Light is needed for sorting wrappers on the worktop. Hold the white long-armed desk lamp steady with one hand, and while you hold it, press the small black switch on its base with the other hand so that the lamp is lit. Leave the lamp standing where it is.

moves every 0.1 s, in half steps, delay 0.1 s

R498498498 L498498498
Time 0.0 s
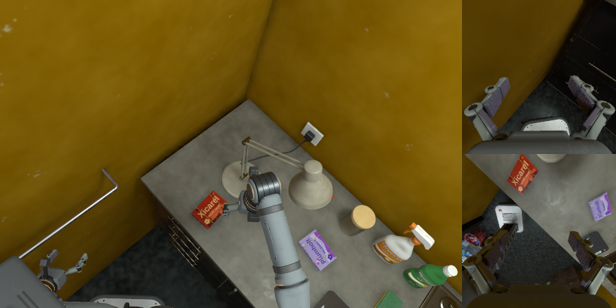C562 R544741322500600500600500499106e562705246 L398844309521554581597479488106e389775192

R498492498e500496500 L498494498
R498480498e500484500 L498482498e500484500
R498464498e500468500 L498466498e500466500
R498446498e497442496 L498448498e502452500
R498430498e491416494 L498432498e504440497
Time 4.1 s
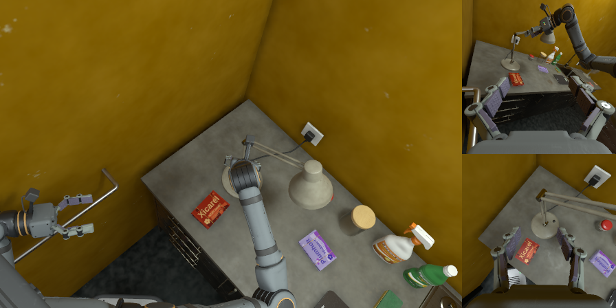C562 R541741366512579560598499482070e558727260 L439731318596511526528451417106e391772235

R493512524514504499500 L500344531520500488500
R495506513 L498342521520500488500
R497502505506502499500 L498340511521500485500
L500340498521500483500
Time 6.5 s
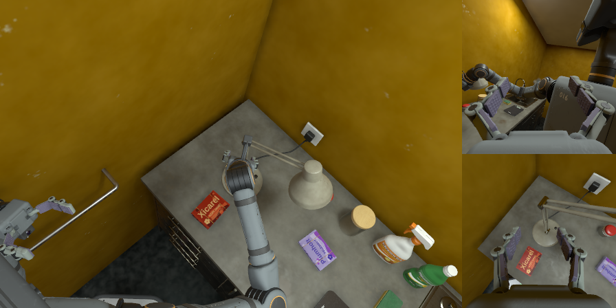C562 R541743370514574565598500479070e554733262 L431683290583454468454476415106e391772258

L457420450512528481500
L470428463509520486500
L480434473509512492500
L490438484507506494500
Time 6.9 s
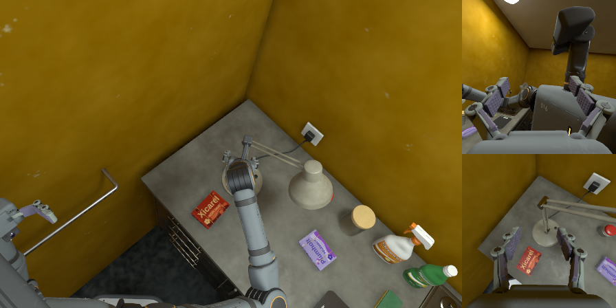C562 R541743370514574565598500479070e554733262 L427673284575450456442484420106e390771266

L500442490506498501500
L512444498507490505500
L525442503508482511500
L537438511510472516500
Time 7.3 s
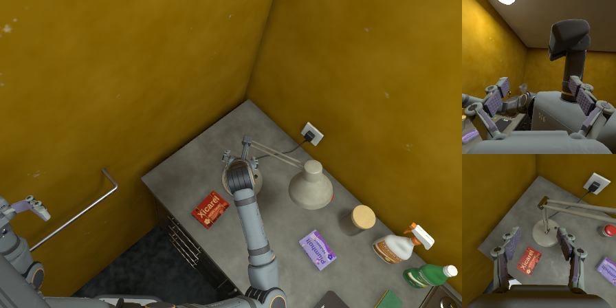C562 R541743371514574565598500479070e554733262 L428663283577454455444487418106e393765281

L548434517510464520500
L552436522509458525500
L551440528509456525500
L552440542508456527500
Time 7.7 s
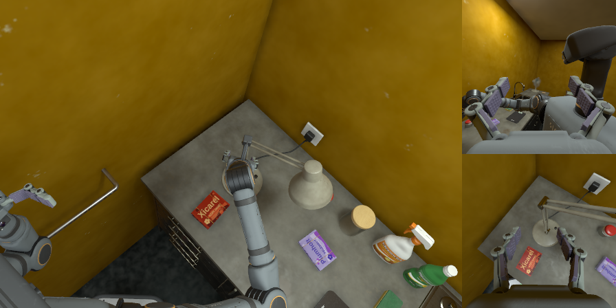C562 R541744370514574565598500479070e554733262 L436653286589466469462486408106e398752297

L553436559508458529500
L559428578507460533500
L562422593507464535500
L566422603505468536500
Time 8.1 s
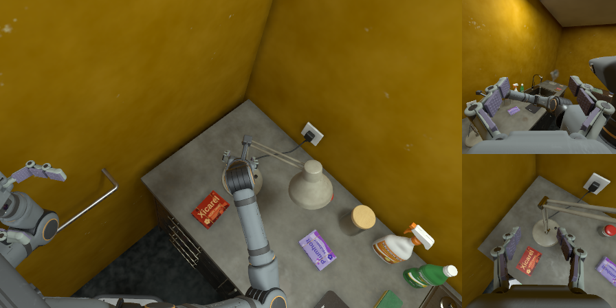C562 R541743370514574565598500479070e554733262 L445643297598483487484486402106e405732309

L567424609505470536500
L569430615505472534500
L569436616503472532500
L570444620503472532500
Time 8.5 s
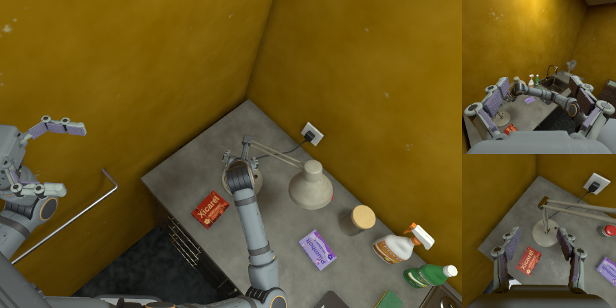C562 R541744371514574565598500479070e554733262 L455633312600499498498487401106e407716315

L568450623503474532500
L567456627503474532500
L565460629502474530500
L564468632502472530500
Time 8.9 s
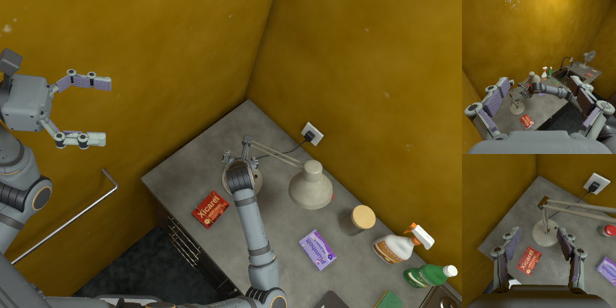C562 R541744370514574565598500479070e555733261 L467625331598517511513489401106e409698316

L562476634504472528500
L558490635504472528500
L552502634505472525500
L542514626504474522500
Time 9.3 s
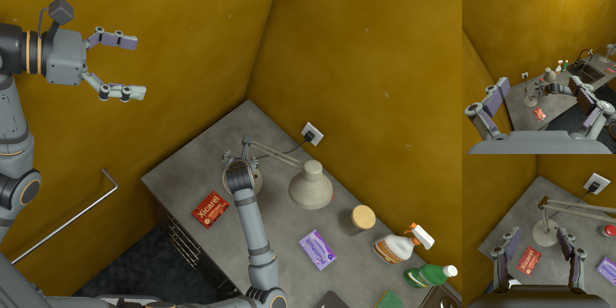C562 R541744370514574565598500479070e555733261 L477622352592532523526493404106e409681313

L532524614504476518500
L519528592505480513500
L511528571504484509500
L503520544
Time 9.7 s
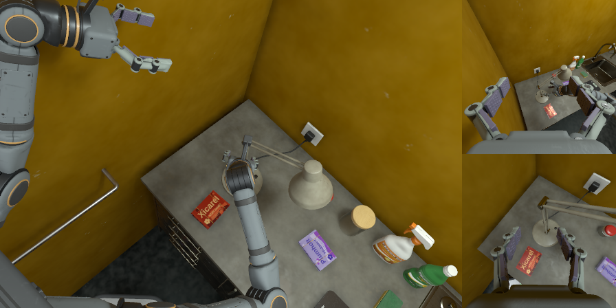C562 R541744371514574565598500479070e555733261 L483626371584541534538499407106e409666307

hold
hold
hold
L496500499
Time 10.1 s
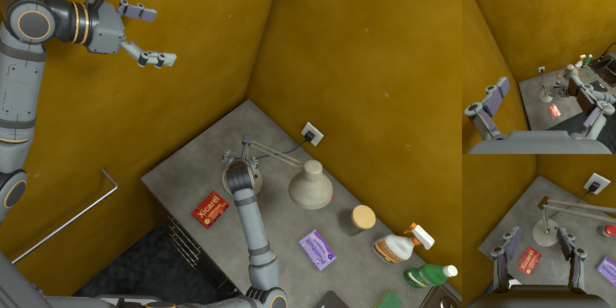C562 R541743370514574565598500479070e555733261 L484627374583542536540500408106e409665307

hold
hold
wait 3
L494498493
L492498491
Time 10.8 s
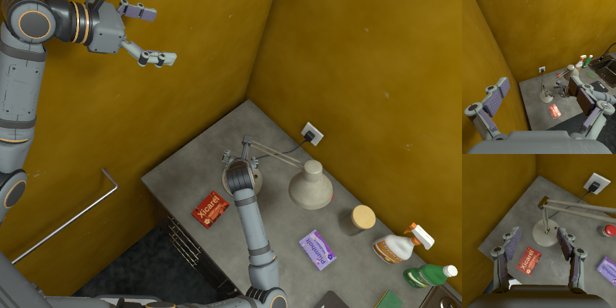C562 R541743370514574565598500479070e555733261 L484627374583542537540500409106e409664307

L492498491
hold
hold
hold
hold
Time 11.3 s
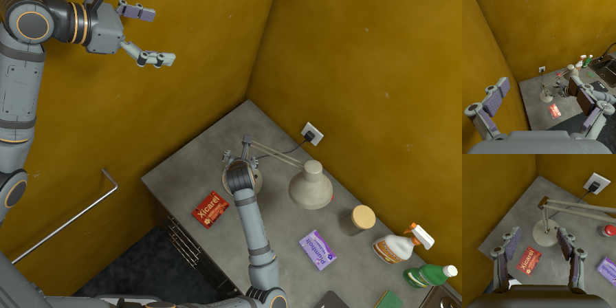C562 R541743370514574565598500479070e555733261 L483627374583542537540500409106e409665307

R499502496 L497502495
R499510496e497518505 L497512495e500510498
R499522496e497532505 L497524495e500522498
R497534496e495546505 L495538495e499534496
R497546496e495556505 L495548495e500548498
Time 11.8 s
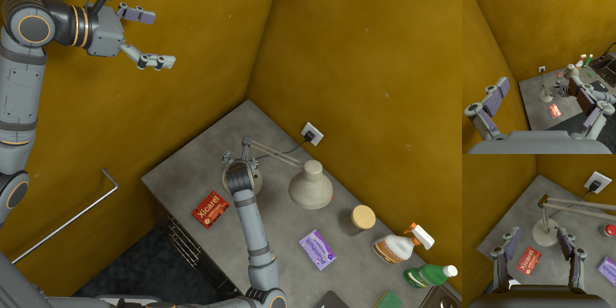C562 R541747370514574565598500479070e555736261 L483630374583542537540500409106e409668307

R497558496e496562501 L495560495e501564504
R497566496e496566499 L495568495e504574507
R497568496e496566499 L497570495e504574507
R499564496e496566501 L497566496e503568504
